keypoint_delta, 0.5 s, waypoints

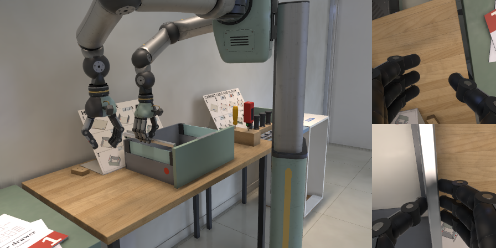R -169 354 1217, -3 100 -3, -65 -4 -76, 10, tips 0 -15 144, 23 12 146, 0 12 147, -23 12 146. L -265 281 933, -1 100 1, -88 0 -47, 36, tips 0 28 145, 23 -26 146, 0 -26 146, -23 -26 146. Base. Camera 521, -1 24 97, 100 4 0

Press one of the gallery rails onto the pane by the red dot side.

R506500494494500493507501507t500524488i500485493m500484493r500484493 L500500500496500498504500502t500500500i500500500m500500500r500500500 B500500500
